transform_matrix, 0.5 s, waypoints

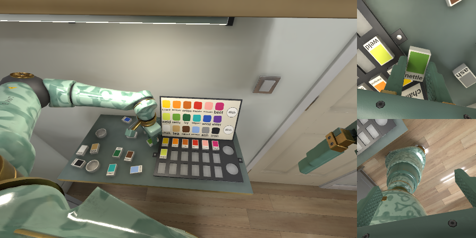R 294 -186 346, 0 0 -100, 0 -100 0, 110. L 387 284 69, 0 0 -100, 43 90 0, 29. Base. Head 24 46. Camera 112 33 566, 63 28 -72, 41 -91 0
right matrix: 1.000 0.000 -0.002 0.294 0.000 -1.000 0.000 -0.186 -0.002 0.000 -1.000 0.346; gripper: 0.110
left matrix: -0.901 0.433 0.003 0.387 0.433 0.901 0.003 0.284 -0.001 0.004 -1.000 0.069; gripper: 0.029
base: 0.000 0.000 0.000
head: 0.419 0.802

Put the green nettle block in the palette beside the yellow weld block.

right matrix: 1.000 0.001 -0.001 0.294 0.001 -1.000 0.001 -0.186 -0.001 -0.001 -1.000 0.346
left matrix: -0.153 0.988 0.003 0.374 0.988 0.153 -0.011 0.237 -0.011 0.001 -1.000 0.069; gripper: 0.001
head: 0.417 0.802
